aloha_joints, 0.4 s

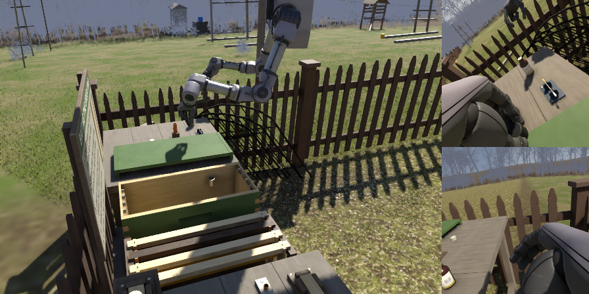R joints 7 11 91 58 -61 -2, 521 -171 126, -4 71 -70, 99 13 8, 48, tips 15 15 124, 23 79 125, 5 78 125, -11 40 66, -27 37 60. L joints 14 21 91 54 -88 -61, 493 307 129, 0 1 -100, -42 91 1, 14, tips 15 -32 124, 22 -61 125, 5 -61 125, -12 -43 56, -28 -40 51. Torso joints 606. Base. Camera 238 1794 783, 6 -88 -47, -100 -6 -1
[0.250, 0.365, 1.586, 0.939, -1.536, -1.067, 0.15, 0.015, -0.032, 0.124, 0.022, -0.061, 0.125, 0.005, -0.061, 0.125, -0.012, -0.043, 0.056, -0.028, -0.040, 0.051, 0.120, 0.185, 1.595, 1.010, -1.060, -0.042, 0.50, 0.015, 0.015, 0.124, 0.023, 0.079, 0.125, 0.005, 0.078, 0.125, -0.011, 0.040, 0.066, -0.027, 0.037, 0.060, 0.606, 0.000, 0.000, 0.000]

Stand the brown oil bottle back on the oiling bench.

[0.245, 0.372, 1.590, 0.951, -1.525, -1.059, 0.00, 0.020, -0.066, 0.108, 0.020, -0.040, 0.116, 0.005, -0.044, 0.116, -0.012, -0.043, 0.056, -0.027, -0.039, 0.051, 0.179, 0.040, 1.546, 0.897, -1.118, -0.085, 0.50, 0.015, 0.015, 0.124, 0.023, 0.079, 0.125, 0.005, 0.079, 0.125, -0.011, 0.040, 0.066, -0.027, 0.037, 0.060, 0.606, -0.002, -0.024, -0.060]
